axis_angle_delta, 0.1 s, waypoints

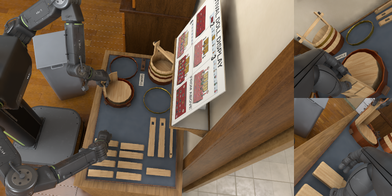R 494 -165 38, 0 0 -100, 0 100 0, 39, tips 13 14 104, 20 66 105, 5 66 105, -8 33 56, -18 33 50. L 466 95 147, 2 2 -100, -90 -43 -2, 2, tips 12 -30 104, 20 -45 106, 5 -46 105, -8 -36 47, -18 -35 43. Base. Camera 669 -495 1183, 2 46 -89, 99 8 6

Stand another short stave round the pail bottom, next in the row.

right position: 0.0 0.1 -0.5; rotation: -0.11 -0.17 0.98 0.5; gripper: 3.9; thumb: 0.0 0.0 0.0; index: 0.0 0.0 0.0; middle: 0.0 -0.1 0.0; ring: 0.0 0.0 0.0; little: 0.0 0.0 0.0
left position: 0.0 0.0 -0.8; gripper: 0.0; thumb: 0.2 -1.2 -0.4; index: -0.2 0.8 -0.3; middle: 0.0 0.5 -0.2; ring: 0.0 0.0 0.0; little: 0.0 0.0 0.0
base: 0.0 0.0 0.0
